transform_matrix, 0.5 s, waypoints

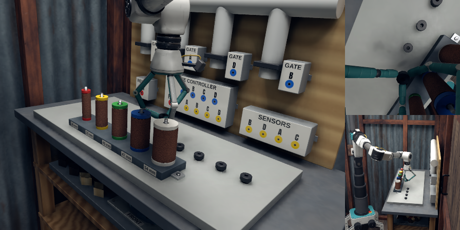R 432 -444 929, 1 0 -100, -89 45 -1, 21, tips 0 -16 167, 16 9 167, -15 8 167. Base. Camera -221 -640 1196, 91 24 -32, 28 -96 7
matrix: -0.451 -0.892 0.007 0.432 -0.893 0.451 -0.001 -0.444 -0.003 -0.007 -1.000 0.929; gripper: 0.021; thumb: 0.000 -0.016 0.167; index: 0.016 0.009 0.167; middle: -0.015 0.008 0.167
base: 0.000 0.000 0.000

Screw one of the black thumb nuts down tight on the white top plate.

matrix: 0.110 -0.994 0.002 0.339 -0.994 -0.110 0.006 -0.477 -0.006 -0.003 -1.000 0.990; gripper: 0.007; thumb: 0.000 -0.012 0.164; index: 0.010 0.006 0.164; middle: -0.010 0.006 0.164
